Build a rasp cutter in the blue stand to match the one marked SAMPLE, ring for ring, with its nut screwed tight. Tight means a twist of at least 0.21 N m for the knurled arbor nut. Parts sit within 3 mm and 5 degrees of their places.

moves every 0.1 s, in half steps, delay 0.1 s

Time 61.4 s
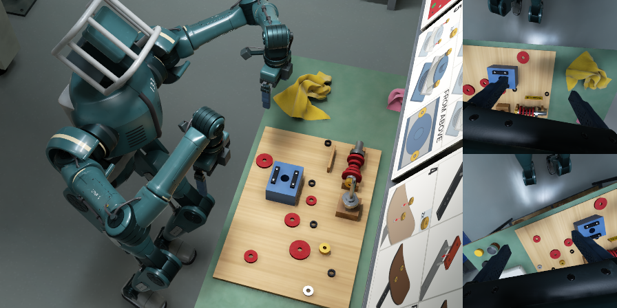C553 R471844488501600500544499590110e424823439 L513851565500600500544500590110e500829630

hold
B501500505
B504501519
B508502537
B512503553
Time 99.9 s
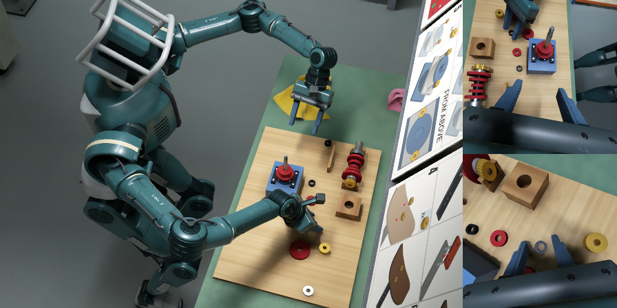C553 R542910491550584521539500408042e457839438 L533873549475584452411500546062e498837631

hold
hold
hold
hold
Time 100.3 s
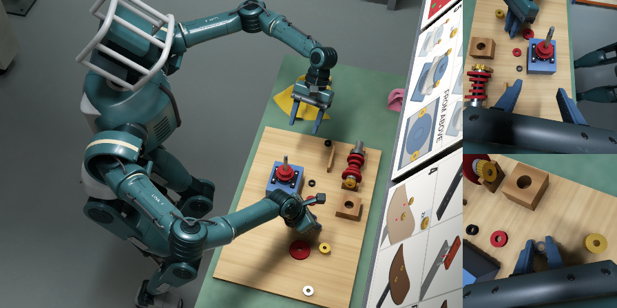C553 R542910491550584521539500408021e457839438 L533873549475584452411500546062e498837631

hold
hold
R500482502
R498458504
R493428512
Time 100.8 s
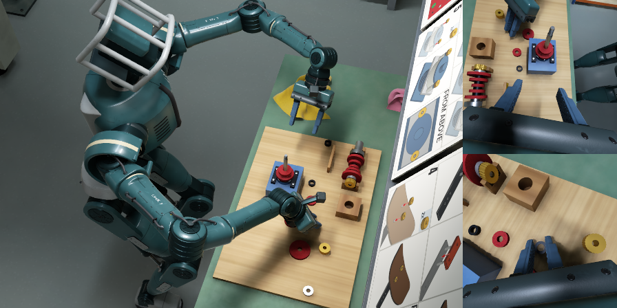C553 R542906491550584521539500408020e456837437 L533873549475584452411500546062e498837631

R485410523
R480404535
R475408544e494454506
R473410548e497452510
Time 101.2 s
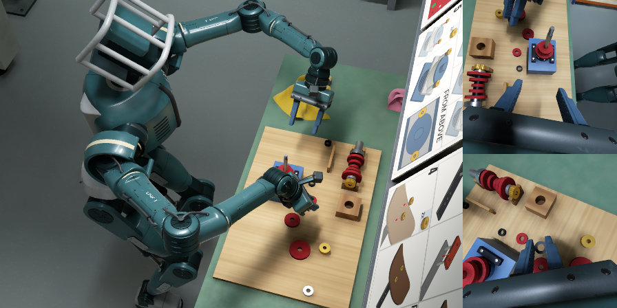C553 R538889497550584521539500408020e454831437 L533873549475584452411500546062e498837631

R473410550e497452512
R471412552e501458516
R467420556e501456518
R458448569e507460524
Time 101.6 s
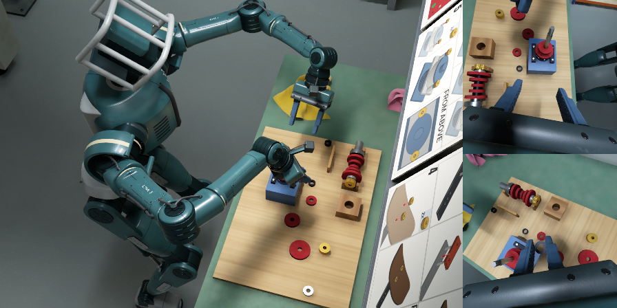C553 R531868509550584521539500408020e454819441 L533873549475584452411500546062e498837631

R453478577e514468529
R460500567
R473508546
R487508523
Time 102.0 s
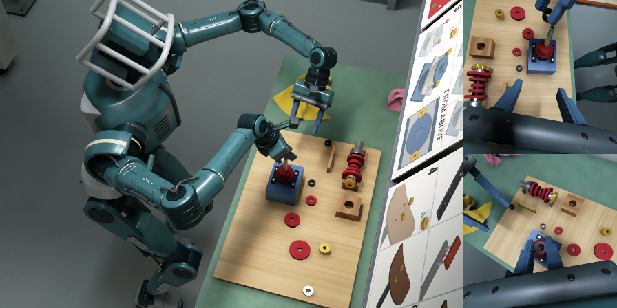C553 R523865522550584521539499408020e456814445 L533873549475584452411500546062e498837631

R496504506502500500500
hold
R500500500
hold
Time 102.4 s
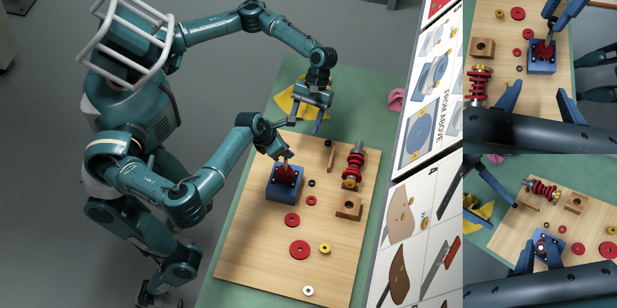C553 R522866523550584522539500408020e457814446 L533873549475584452411500546062e498837631

R500504502
R500508502
R498516502
R498522500
R500530500
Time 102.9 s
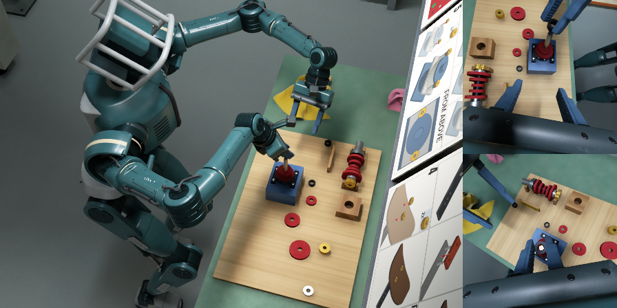C553 R522869524550584522539500408020e458815446 L533873549475584452411500546062e498837631

R500536500
R500546500
R498554500
R498552500e510516501
